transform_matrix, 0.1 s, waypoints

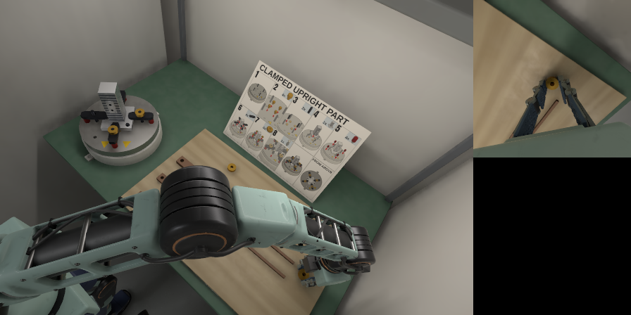R 496 -425 39, 0 0 -100, -67 -74 0, 29. Base. Camera 203 -291 821, 48 27 -83, 64 -76 12
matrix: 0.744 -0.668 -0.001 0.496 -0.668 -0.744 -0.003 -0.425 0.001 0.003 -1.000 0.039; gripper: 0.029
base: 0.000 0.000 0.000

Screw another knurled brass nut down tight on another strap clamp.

matrix: 0.743 -0.669 0.001 0.496 -0.669 -0.743 -0.006 -0.425 0.005 0.004 -1.000 0.039; gripper: 0.000
